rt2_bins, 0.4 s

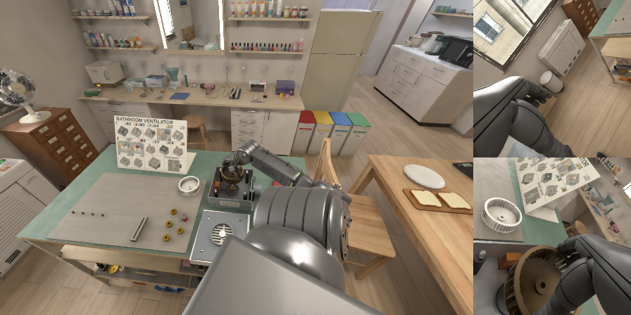R 373 -563 164, 0 -1 -100, 92 -40 0, 81, tips 12 -17 100, 18 93 102, 3 94 103, -11 91 101, -24 87 86. L 383 415 421, 0 0 -100, -100 0 0, 81, tips 13 10 103, 18 -89 104, 3 -90 105, -11 -90 102, -24 -88 86. Base. Head -62 42. Camera 90 -74 757, 34 -66 -67, -89 -46 0

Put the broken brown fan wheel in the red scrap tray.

0 128 128 127 128 128 128 0 129 127 127 128 128 128 128 128 128 128 128 128 128 128 128 128 128 128 128 128 128 0 128 128 128 128 128 128 128 128 128 128 128 128 128 128 128 128 128 128 128 128
